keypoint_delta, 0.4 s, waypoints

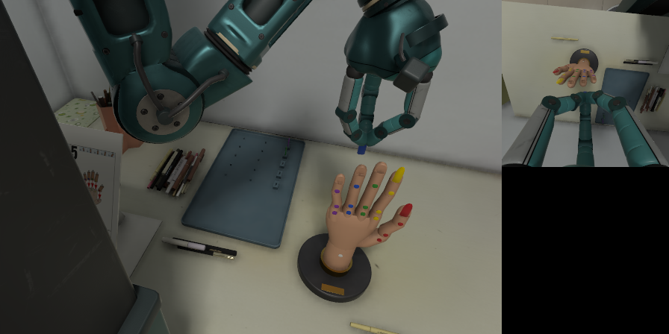R 159 239 333, 4 100 -4, -77 6 64, 0, tips 0 -6 151, 5 3 151, -7 4 152. Base. Camera 553, 2 67 74, 100 -3 0

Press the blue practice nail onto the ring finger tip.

R505501486511499480485501511t499517489i476489482m527484477 B500500500
